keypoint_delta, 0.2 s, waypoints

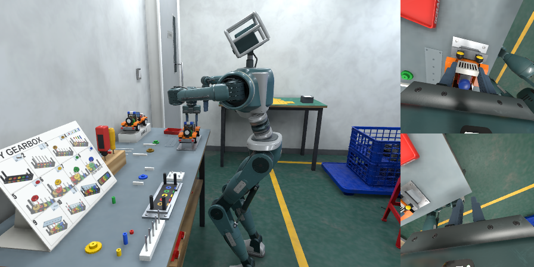R 39 352 1862, -1 100 -1, 36 1 93, 20. L -57 401 1635, 1 100 0, 99 0 -12, 47. Base. Camera 1298, 0 27 96, 100 1 0

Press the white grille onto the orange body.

L500503500490500501510500499 B500500500
